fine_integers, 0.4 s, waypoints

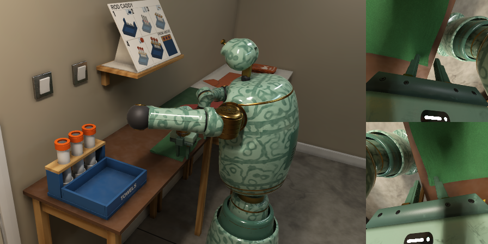R 320 -121 27, -5 11 -99, 100 0 -5, 35. L 319 98 23, 0 -11 -99, -100 -6 1, 36. Base. Camera -210 1324 805, 37 -83 -42, -90 -43 7
31979,-12105,2708,-21484,-21365,-657,3514,31923,9825,2328,22297,-20965,1095,3625,0,0,0

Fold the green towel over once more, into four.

32260,-12084,5852,-19283,-23140,-360,3814,30909,7146,5854,24010,-18922,998,4525,17,1,0
